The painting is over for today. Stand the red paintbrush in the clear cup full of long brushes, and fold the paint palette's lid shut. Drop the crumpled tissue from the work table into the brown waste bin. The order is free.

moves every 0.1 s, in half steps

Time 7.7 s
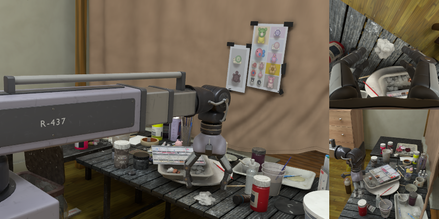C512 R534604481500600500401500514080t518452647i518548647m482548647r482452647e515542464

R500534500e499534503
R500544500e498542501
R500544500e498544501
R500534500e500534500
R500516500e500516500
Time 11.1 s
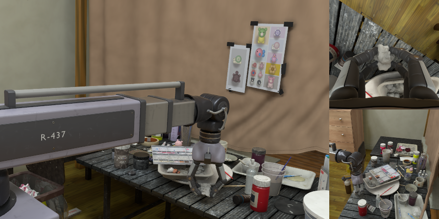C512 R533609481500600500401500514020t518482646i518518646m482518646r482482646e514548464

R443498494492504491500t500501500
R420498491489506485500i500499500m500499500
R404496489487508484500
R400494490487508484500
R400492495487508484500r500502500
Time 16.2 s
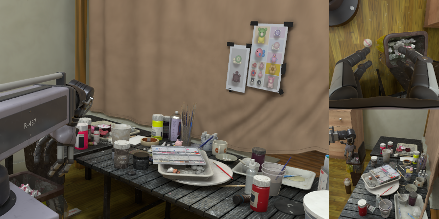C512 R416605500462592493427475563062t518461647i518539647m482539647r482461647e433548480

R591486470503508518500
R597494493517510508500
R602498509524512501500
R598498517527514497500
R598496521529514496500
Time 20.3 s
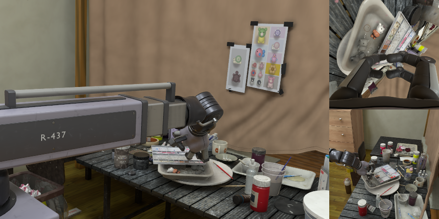C512 R521594513489574566448439560000t500500646i518512609m482511609r482489609e509548456

R499522503486500497500
R498530505479500496500t500501500i500499499
R499532507474500496500t500500501
R498528510472500497500
R498526510474500496500
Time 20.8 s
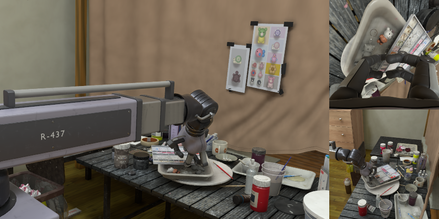C512 R521602514492587548446456571000t500500647i518511608m482511609r482489608e508548465

R498522510476500495500
R499518509479500496500
R498514512481500497500
R501512513484500498500
R498506516
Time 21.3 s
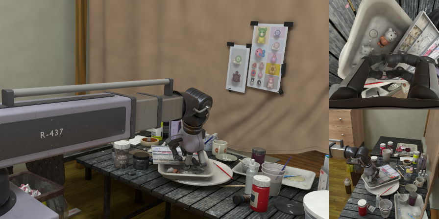C512 R521606517495595532445470578000t500500647i518511608m482511609r482489608e507548477

R497500519
R500494511509500501500
R501486502519500503500
R500480496523500503500
R501480497523500503500
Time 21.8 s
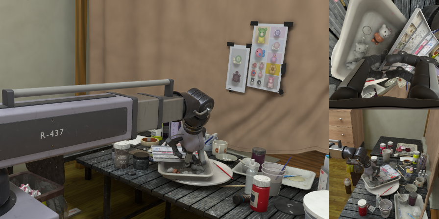C512 R520604519493590542445461574000t500500647i518511608m482511609r482489608e508548474

R500478500523500503500
R501476502523500503500
R501478502519500503500
R501484502514500503500
R501490502
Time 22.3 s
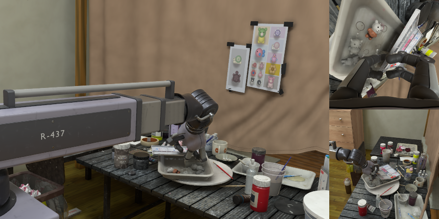C512 R521597520491580559446446565000t500500647i518511608m482511609r482489608e508548466

R498496501503500501500
hold
R500500500
R500498500
R499490503507500501500
R499480507516500502500
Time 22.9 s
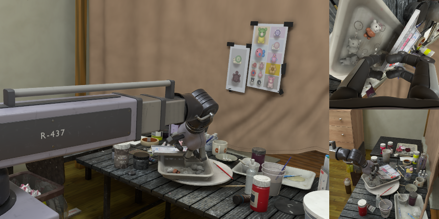C512 R520596520490579561447444564000t500500647i518511608m482511609r482489608e508548465

R499472513523500503500
R500468520526500504500
R500466530524500505500
R498464542523500503500
R495470554519500503500
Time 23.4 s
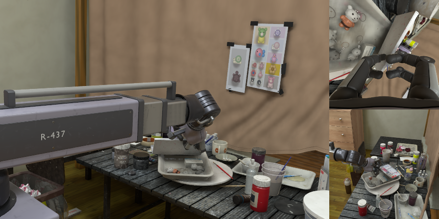C512 R520587527488564576449430550000t500500647i518511608m482511609r482489608e509548464

R494480563512500502500
R497496569503500501500
R495508570496500500500
R496518567488500498500
R495526561483500496500
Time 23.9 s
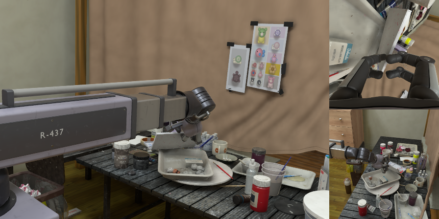C512 R519586544487562577449429549000t500500647i518511608m482511609r482489608e510548480

R495532554479500496500
R498532540477500497500
R499528529480500498500
R499522518484500498500
R499512507490500498500
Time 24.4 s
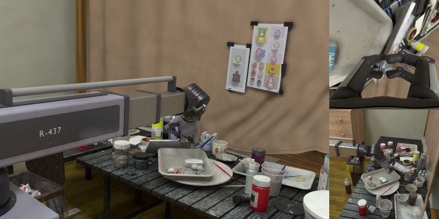C512 R518595556489577563447442562000t500500647i518511608m482511609r482489608e509548497

hold
hold
hold
hold
hold
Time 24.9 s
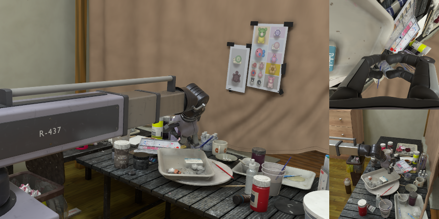C512 R518596556490578562447443563000t500500647i518511608m482511609r482489608e509548498

hold
hold
R500496500
R500482500e500482500
R500466500e500466500
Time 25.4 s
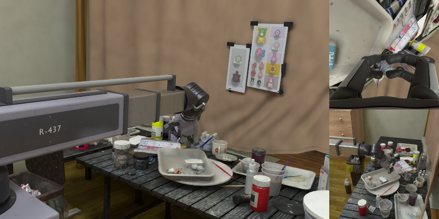C512 R518594556490578562447443563000t500500647i518511608m482511609r482489608e509546498

R500452500e501458497
R500450500e500456496
R500452500e499456498
R500466500e499464503
R500482500e499482503
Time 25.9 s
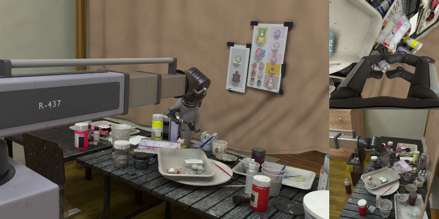C512 R518582556490578562447443563000t500500647i518511608m482511609r482489608e509535498

hold
hold
hold
Rt502490503i500504509m500504508r500496508
Rt505458506i500526529m500526528r500474528
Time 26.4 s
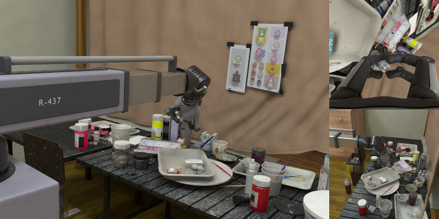C512 R518582556490578562447443563000t500499647i518511608m482511609r482489609e509534498

Rt512427497i500565531m500564531r500436531
Rt515417482i500583513m500583513r500417513
Rt512438476
Rt507466479i500536487m500537486r500464487
Rt503487489i500514491m500513491r500486491
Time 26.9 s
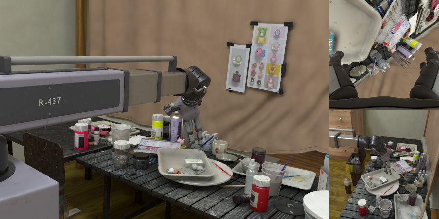C512 R518582556490578562447443563126t517403631i518596633m482597633r482404633e509534498

hold
Rt501499499
R497504508498496496500r500499499
R491508519496492491500
R485512530492486486500
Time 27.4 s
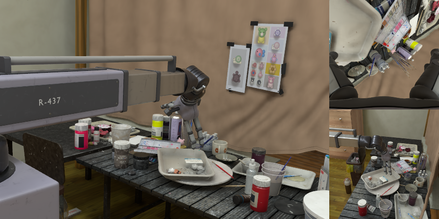C512 R517583558490579561443446562126t518399627i518602629m482601629r482398628e508534500

R480516541490480482500
R480516545490478481500
R478516546490478481500
R478516544488476481500
R478516544488476481500
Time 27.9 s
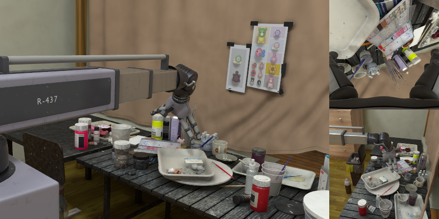C512 R511587569494586550423464553126t518399627i518602629m482601629r482398629e502534517

R477514547488476481500
R478514546488474483500
R477514547487474484500
R478512546487476484500
R478510546487474486500
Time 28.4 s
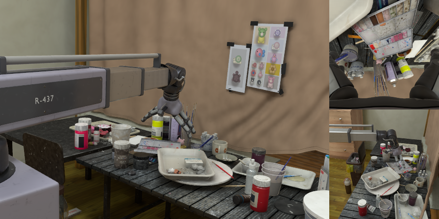C512 R505591582498592538408483535126t518399627i518602629m482601629r482398629e495534536

R478510546487474486500
R478508544486474487500
R479508542486476488500
R484506533490482491500
R489504524493486494500
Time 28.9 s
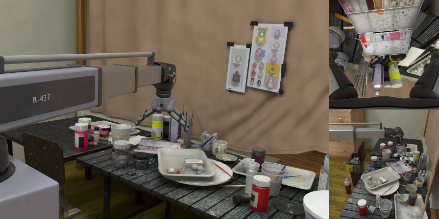C512 R500594593501596527401497515126t518399627i518602629m482601629r482398629e490534553

R493502514
hold
R499500498500500500500
hold
hold
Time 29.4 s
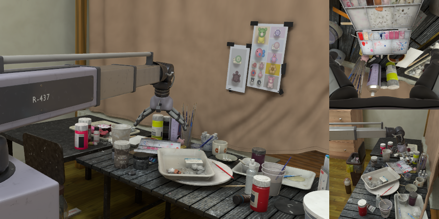C512 R499594595502597525401499511126t518399627i518602629m482601629r482398629e489534556

R502500499498500501500
R499502498494498502500
R498502496495498504500
R497502497495498504500
R499502498496498502500
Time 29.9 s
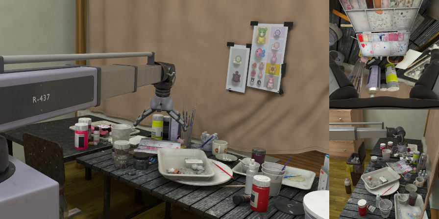C512 R498594594499598522401497510126t518399627i518602629m482601629r482398629e490534557

hold
R499500498
hold
hold
R500508500e500508500
